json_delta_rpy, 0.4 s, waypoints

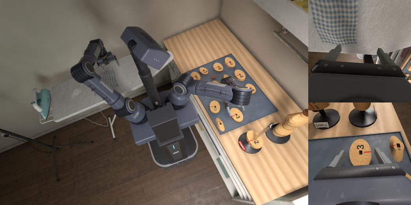R -145 -505 48, -77 -2 -64, -3 100 0, 89. L 442 221 302, 0 0 -100, 0 -100 0, 110. Base. Camera -507 -2 1260, 48 1 -87, -31 -93 -19

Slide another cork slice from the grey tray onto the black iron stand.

{"right": {"position": {"x": -10.8, "y": -0.3, "z": -23.7}, "rotation": {"roll": -0.1, "pitch": -0.1, "yaw": 0.0}}, "left": {"position": {"x": 0.0, "y": -0.1, "z": 0.0}}}
